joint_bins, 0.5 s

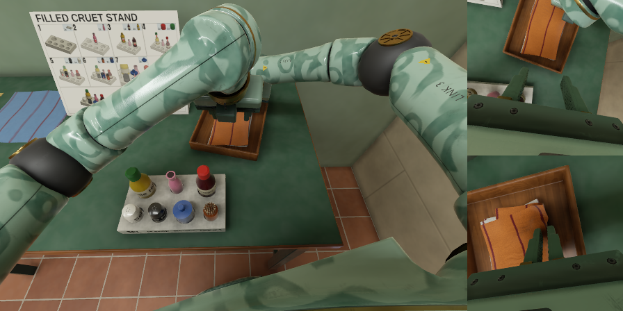R joints 93 22 -114 65 -136 68 -112, 672 -226 834, 44 -23 -87, -46 -89 1, 10. L joints 75 -4 -64 100 97 -140 117, 460 -96 1009, 40 -15 -91, -34 -94 1, 56. Torso joints 303. Base. Head -15 56. Camera 149 -19 1327, 54 -14 -83, -26 -97 0

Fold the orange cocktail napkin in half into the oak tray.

128 129 128 129 128 128 128 0 128 128 128 128 128 128 128 130 128 128 128 128 128 128
